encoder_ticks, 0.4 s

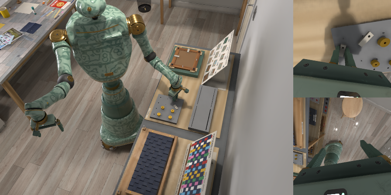R joints 75 -4 38 55 68 159 79, 576 -360 402, 0 1 -100, 0 -100 -1, 110. L joints -5 13 23 94 51 -112 51, 290 437 43, 1 0 -100, 59 -81 0, 18. Torso joints 490. Base. Camera 1355 40 1510, -61 10 -79, 24 97 -6
2902,2005,2481,2676,2821,3859,2944,110,1992,2193,2314,3113,2629,772,2624,18,490,0,0,2048

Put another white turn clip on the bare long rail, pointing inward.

2902,2005,2481,2676,2821,3859,2944,110,1993,2192,2318,3122,2635,757,2631,8,490,0,0,2048
